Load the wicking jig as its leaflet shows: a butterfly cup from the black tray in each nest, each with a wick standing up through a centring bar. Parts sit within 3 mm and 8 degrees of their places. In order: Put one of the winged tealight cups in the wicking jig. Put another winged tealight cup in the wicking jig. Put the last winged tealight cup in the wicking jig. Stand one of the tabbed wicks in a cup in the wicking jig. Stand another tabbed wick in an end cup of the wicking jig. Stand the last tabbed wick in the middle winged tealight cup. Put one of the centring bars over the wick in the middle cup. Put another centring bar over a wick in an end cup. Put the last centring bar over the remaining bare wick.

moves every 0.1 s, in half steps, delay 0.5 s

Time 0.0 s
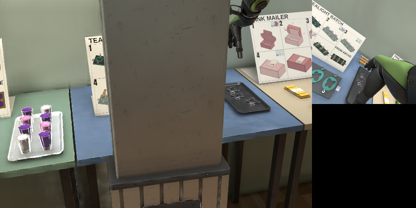C526 R561599557500600500482500598096t515488623i521606624m504606625r487607622e611497509

hold
Rm500498500
Ri498500500m500481499r500489501
Ri496500500m500456485r500458494
Ri495500500m502446462r502437467
Rm502461457r503452448
Ri498500500m502484471
Rr501497481
Rm500499494r500499493
Rm500500495r500500495
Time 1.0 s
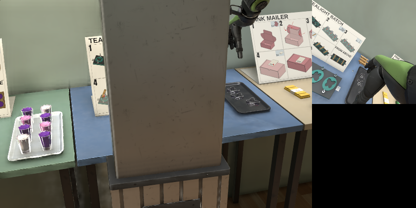C526 R561599557500600500482500598091t515488623i519605624m504582622r487588622e611497509

Rr500501497 B495500500
B483500500
B470500500
B466500500
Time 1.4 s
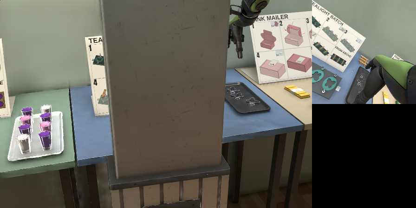C526 R561599557500600500482500598071t515488623i515605624m506543579r490540571e611497509

B475500500
B490500501
B499500505
B502500512
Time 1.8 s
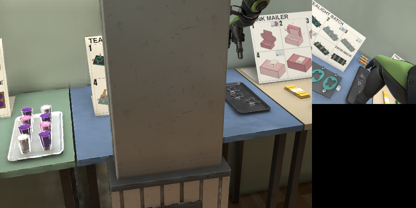C526 R561599555500600500482500598072t515488623i515606624m506543574r490540566e612497507

B501500520
R499496494 B500500527
B499500533
B500500540
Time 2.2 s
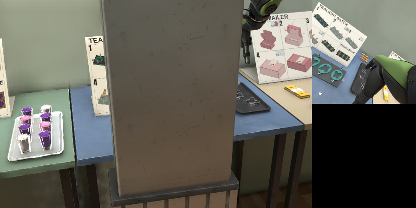C526 R564598542500600501482499598072t515488623i515606624m506543574r490540566e614498496

B500500546
B500500552
B500500557
B500500563
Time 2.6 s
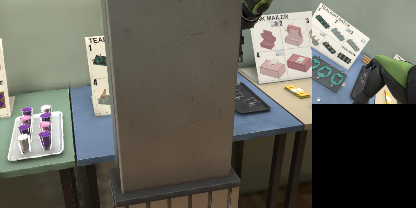C526 R556599549500600500476500597072t515488623i515606624m506543574r490540566e609497506

B500500568
B500500572
B500500575
R498500501 B500500579
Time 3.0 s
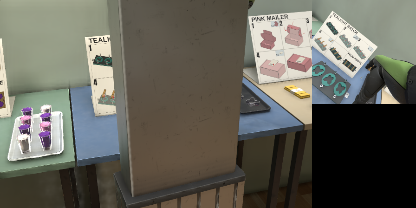C526 R543599555500600500465500594072t515488623i515606624m506543574r490540566e601497517

B500500582
B500500585
B500500587
B500500588
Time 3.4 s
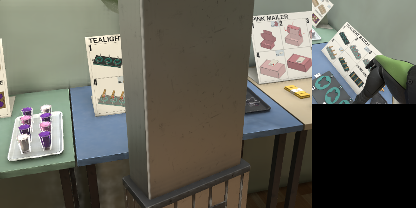C526 R520599561500600500448500585072t515488623i515606624m506543574r490540566e584497536

B500500590
B500500590
B500500589
B500500588
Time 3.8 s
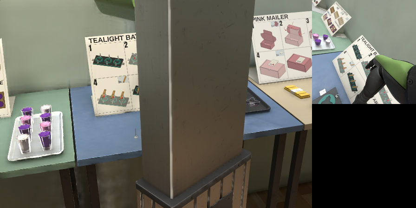C526 R487599564500600500427500569072t515488623i515606624m506543574r490540566e552497557

B500500587
B500500585
B500500583
B500500579
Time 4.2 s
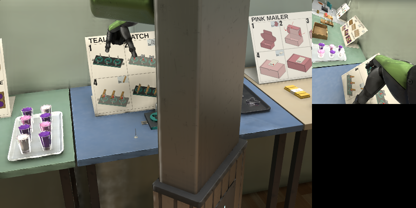C526 R460599558500600500414500551072t515488623i515606624m506543574r490540566e528497566

B500500576
B500500571
B500500567
B500500562
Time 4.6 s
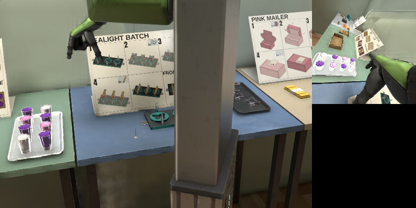C526 R431599545500600500404500528072t515488623i515606624m506543574r490540566e496497570

B500500557
B500500551
B500500545
B500500539
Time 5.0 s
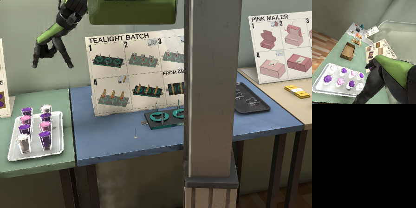C526 R407599526500600500400500503072t515488623i515606624m506543574r490540566e461497565

B500500532
B500500526
B500500519
R501500502 B500500512
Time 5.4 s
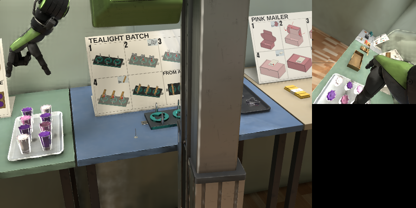C526 R396599512500600500401500489072t515488623i515606624m506543574r490540566e446497560

B499500505
B495500498
B487500491
B478500483
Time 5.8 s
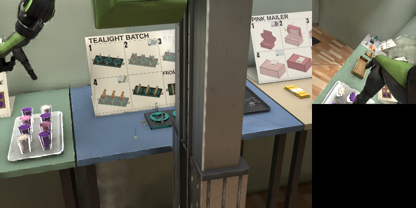C526 R389599502500600500402500479072t515488623i515606624m506543574r490540566e435497554

B468501477
R508498502 B459501471
B451501467
B445502463
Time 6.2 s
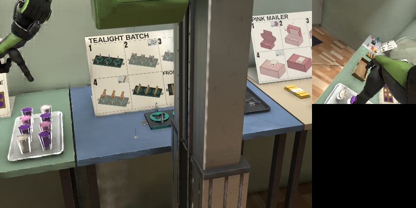C526 R388599500500600500403500477072t515488623i515606624m506543574r490540566e433497553

B439502458
B433503455
R504498500 B430503453
B428503451
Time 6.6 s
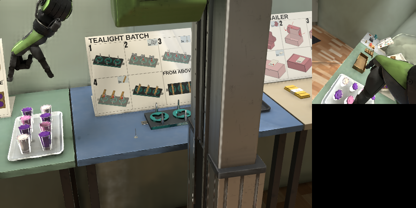C526 R404599509500600500401500483072t515488623i515606624m506543574r490540566e452497559

B427503452
B427503451
B428503452
B432503454
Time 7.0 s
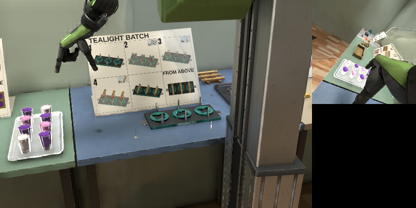C526 R437599524500600500400500495072t515488623i515606624m506543574r490540566e491497568

B436503457
B442503461
B448502467
B456502472
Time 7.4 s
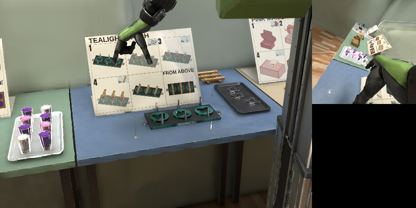C526 R480599536500600500400500509072t515488623i515606624m506543574r490540566e539498572

R495500499 B465501477
B473501483
B482501490
hold
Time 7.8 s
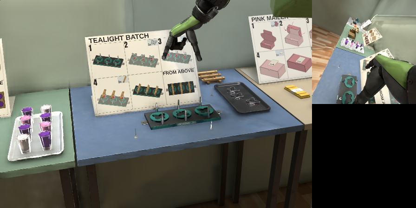C526 R520599542500600500402500522072t515488623i515606624m506543574r490540566e583498570

hold
hold
hold
hold
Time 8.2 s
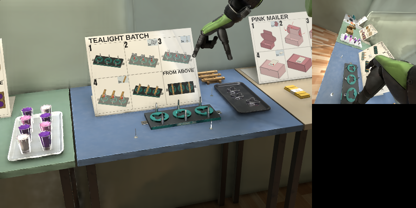C526 R542599543500600500404500529072t515488623i515606624m506543574r490540566e607498567

hold
R502502499 B500500500
R497516499e500516500
R497534499e500534500
